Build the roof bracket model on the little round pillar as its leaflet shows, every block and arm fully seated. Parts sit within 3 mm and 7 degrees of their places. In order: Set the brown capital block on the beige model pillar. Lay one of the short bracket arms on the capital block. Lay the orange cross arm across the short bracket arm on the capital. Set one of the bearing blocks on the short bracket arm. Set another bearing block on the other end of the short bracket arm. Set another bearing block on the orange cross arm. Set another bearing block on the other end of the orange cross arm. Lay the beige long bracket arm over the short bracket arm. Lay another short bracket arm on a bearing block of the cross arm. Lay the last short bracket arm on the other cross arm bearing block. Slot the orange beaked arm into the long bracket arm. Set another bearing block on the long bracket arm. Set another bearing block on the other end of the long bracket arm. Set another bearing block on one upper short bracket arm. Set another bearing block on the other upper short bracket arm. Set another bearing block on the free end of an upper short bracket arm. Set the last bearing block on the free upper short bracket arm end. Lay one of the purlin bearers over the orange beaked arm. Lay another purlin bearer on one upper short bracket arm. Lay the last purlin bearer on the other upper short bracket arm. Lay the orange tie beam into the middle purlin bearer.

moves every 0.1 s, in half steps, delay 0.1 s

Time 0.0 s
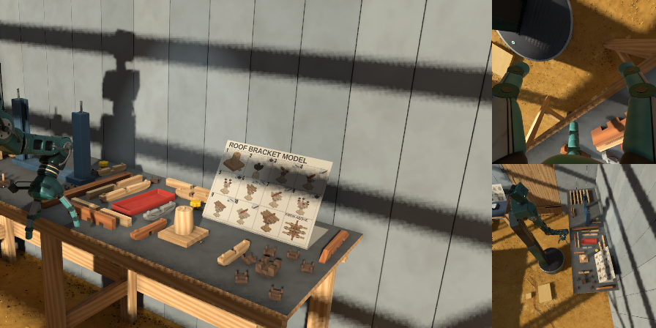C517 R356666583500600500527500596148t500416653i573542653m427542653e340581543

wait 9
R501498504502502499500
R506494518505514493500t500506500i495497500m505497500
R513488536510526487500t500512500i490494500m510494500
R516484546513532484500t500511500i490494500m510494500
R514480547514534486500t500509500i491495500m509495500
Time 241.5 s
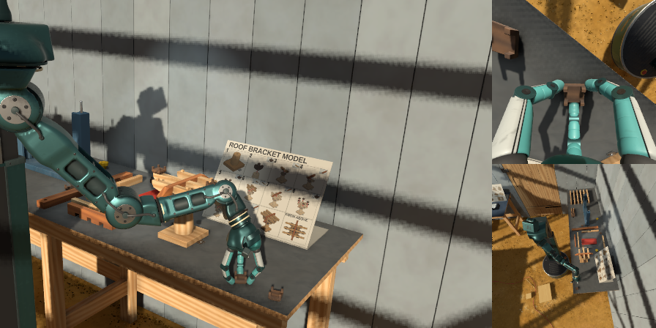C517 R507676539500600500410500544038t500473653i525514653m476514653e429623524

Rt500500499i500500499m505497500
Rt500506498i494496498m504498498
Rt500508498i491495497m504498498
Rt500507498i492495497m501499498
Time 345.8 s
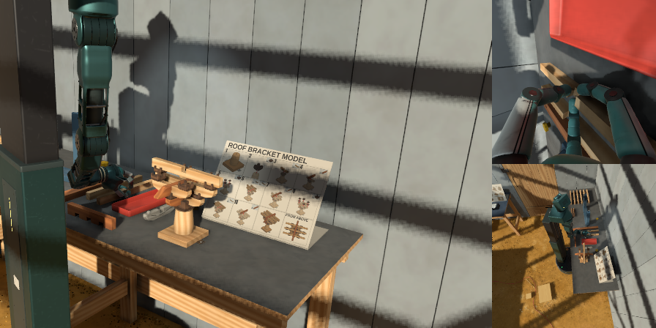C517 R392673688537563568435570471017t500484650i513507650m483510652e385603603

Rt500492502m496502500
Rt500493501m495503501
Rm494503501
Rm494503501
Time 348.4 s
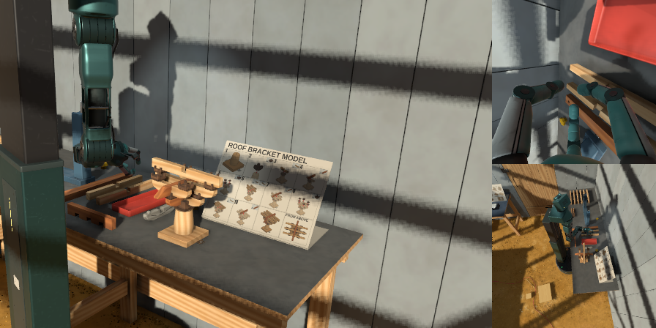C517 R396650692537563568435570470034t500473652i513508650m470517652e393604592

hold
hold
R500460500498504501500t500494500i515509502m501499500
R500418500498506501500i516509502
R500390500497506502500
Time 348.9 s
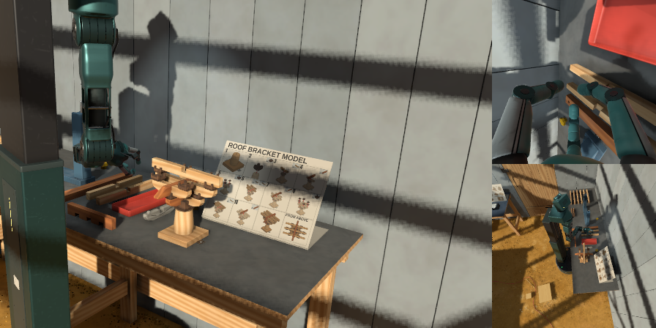C517 R396648692537563568434570471037t500471652i516509651m470517652e393604592

R503388500495508504500
R518386501495512504500
R536394500494514505500
R562410494491518507500
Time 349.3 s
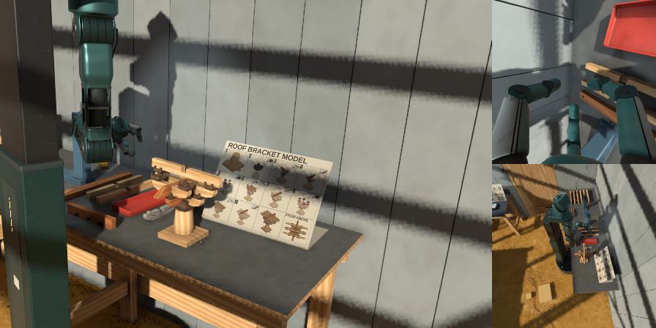C517 R397626691539566564431567473050t500467652i529517652m471516652e393604592

R582424491489522509500
R599444483489524509500
R605460475489526509500
R608474468489526511500
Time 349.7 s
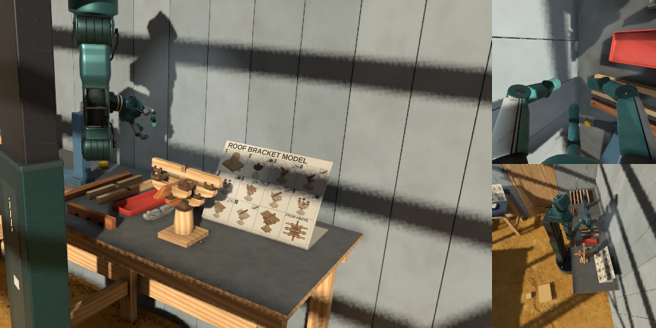C517 R413610689543573553423560478050t500467652i529517652m471516652e392604597

R608480463489528511500
R606488457489528511500
R604494451490528513500
R601498443492528512500
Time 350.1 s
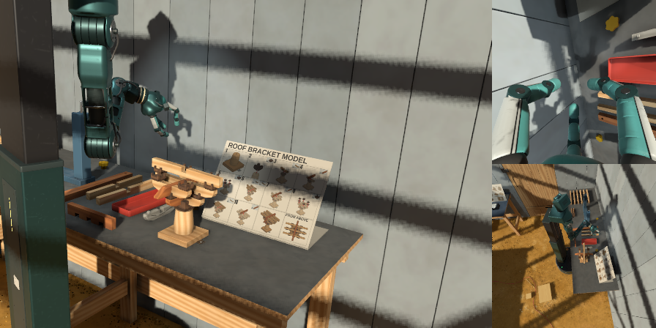C517 R435606681545581539415552489050t500467652i529517652m471516652e393604601

R597498436492528512500
R592500430491528515500
R590498426491528515500
R583500421491526515500
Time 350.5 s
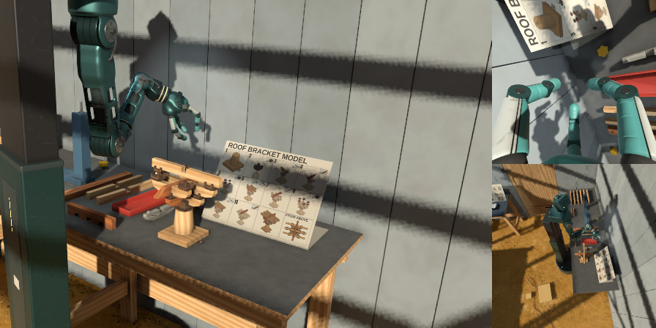C517 R455606668542587525410543503050t500467652i529517652m471516652e398603605

R579498417493526513500
R573500412494528515500
R569498407494528515500
R564498404495528517500
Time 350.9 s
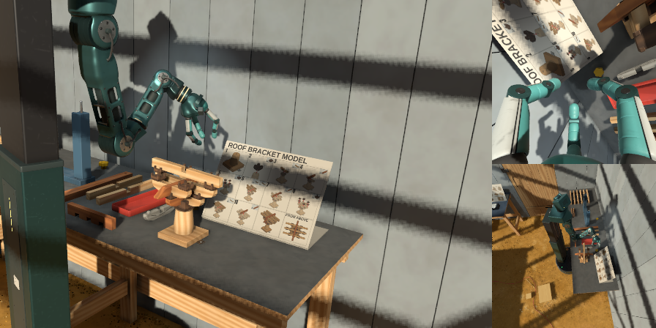C517 R471606651535592514407533518050t500467652i529517652m471516652e405602607

R559498400495528517500
R551500396495528517500
R544500394497526515500
R536500390497528515500
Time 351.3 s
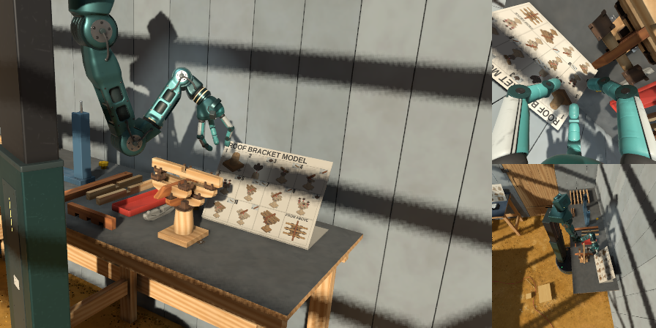C517 R483606630525597505409522535050t500467652i529517652m471516652e414601606

R530498387498528517500
R523498387498528517500
R517498387498526517500
R510500387499526518500
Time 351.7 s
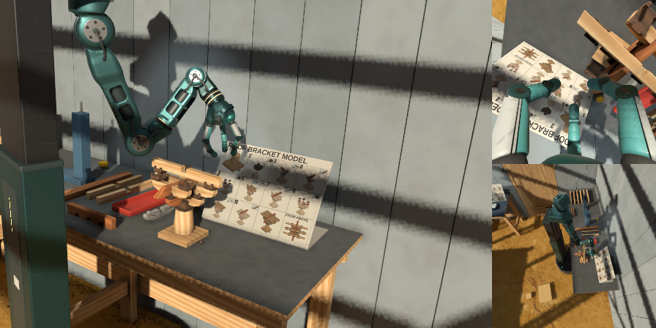C517 R489606607514599501416512552050t500467652i529517652m471516652e423599601

R504502389501526517500
R499510409500522513500
R495516433499516508500
R495512465499508506500
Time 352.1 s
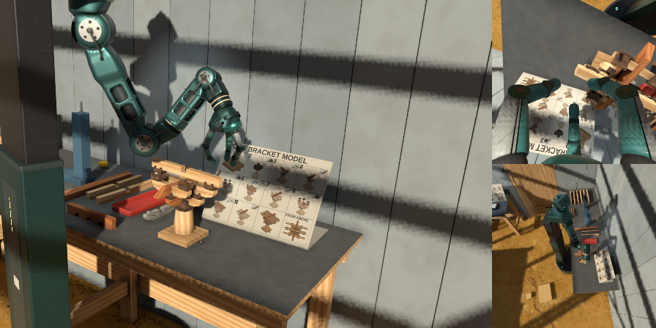C517 R490607585502600500425502566050t500467652i529517652m471516652e429597594

R498506488
hold
hold
hold
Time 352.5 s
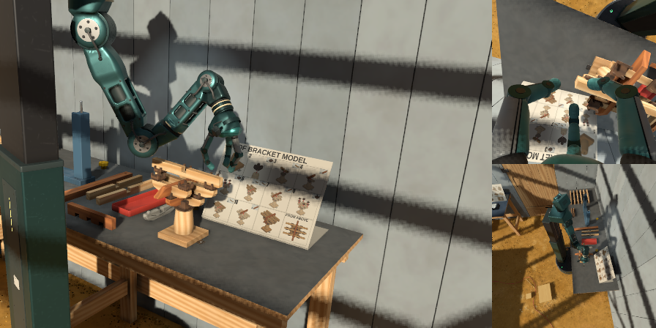C517 R489608581500600500428500569050t500467652i529517652m471516652e429597592

hold
R500498500
hold
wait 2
R504524505
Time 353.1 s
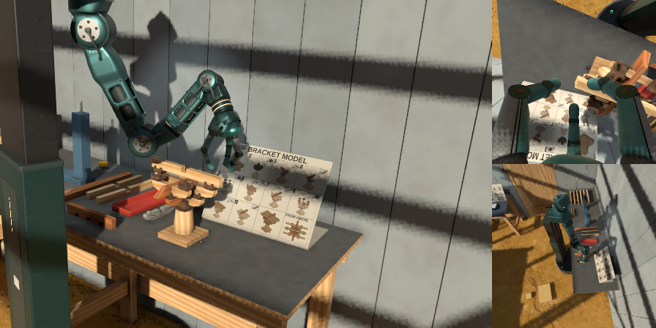C517 R489608581500600500428500569050t500467652i529517652m471516652e429597592

R506548508
R505554506
R502542503
R501532502
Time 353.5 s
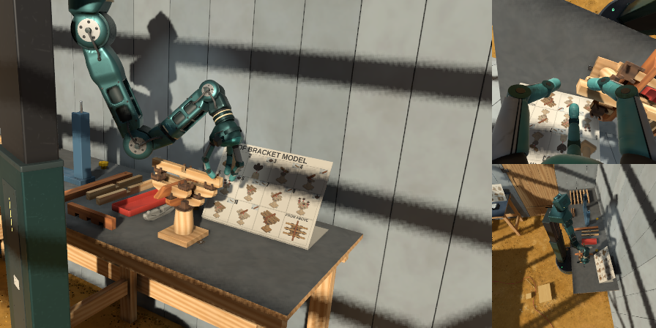C517 R490616582500600500428500569050t500467652i529517652m471516652e425598592

R501526502
R504516505
R503506508
R505500506
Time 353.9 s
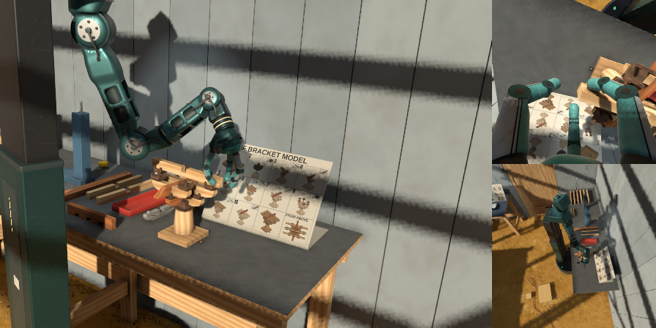C517 R491621583500600500428500569050t500467652i529517652m471516652e423599592

R504498505
R504500505
R504500505
hold
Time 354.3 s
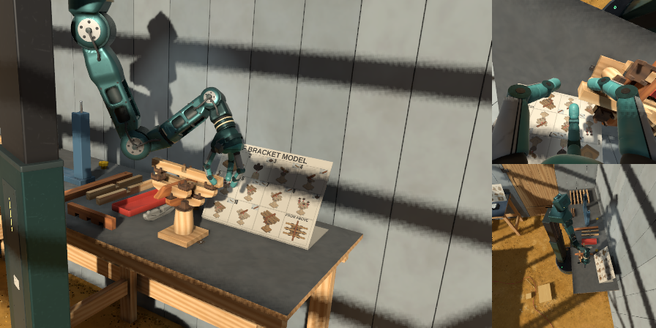C517 R491621584500600500428500569050t500467652i529517652m471516652e423599593

R502498503
R504500505
R504500505
R504500505
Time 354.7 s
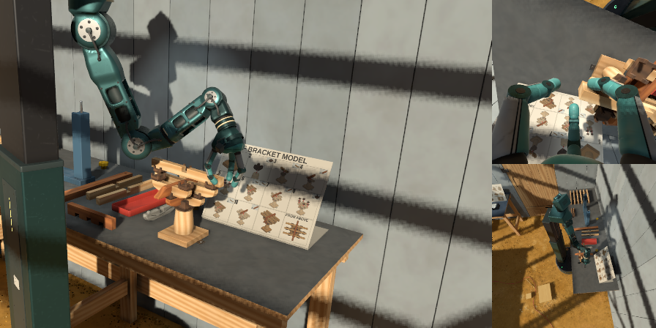C517 R492621584500600500428500569050t500467652i529517652m471516652e424599593

hold
R504500505
hold
R504500505
